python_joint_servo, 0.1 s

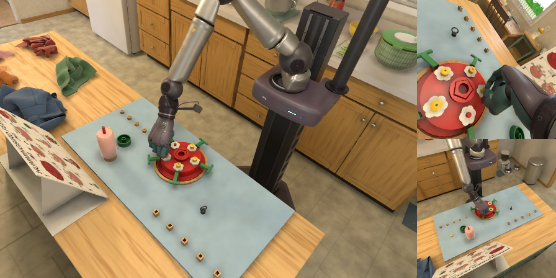R joints 55 55 26 100 -136 -18 71, 522 -186 70, 0 0 -100, 89 45 0, 0, tips 18 40 104, 19 52 105, 6 43 73, -10 40 65, -21 39 58. Torso joints 797. Base. Camera 987 322 843, -58 -41 -71, -64 76 9
arm.servo_j([0.954, 0.956, 0.462, 1.741, -2.374, -0.319, 1.237])
arm.gripper.move(0.000)
arm.move_thumb(0.018, 0.040, 0.104)
arm.move_index(0.019, 0.052, 0.105)
arm.move_middle(0.006, 0.043, 0.073)
arm.move_ring(-0.010, 0.040, 0.065)
arm.move_little(-0.021, 0.039, 0.058)
torso.move(0.797)
base.move(0.000, 0.000, 0.000)

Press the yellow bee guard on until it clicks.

arm.servo_j([0.964, 0.990, 0.470, 1.735, -2.370, -0.301, 1.210])
arm.move_thumb(0.018, 0.037, 0.106)
arm.move_index(0.019, 0.057, 0.107)
arm.move_middle(0.006, 0.043, 0.074)
arm.move_ring(-0.010, 0.040, 0.066)
arm.move_little(-0.021, 0.039, 0.060)
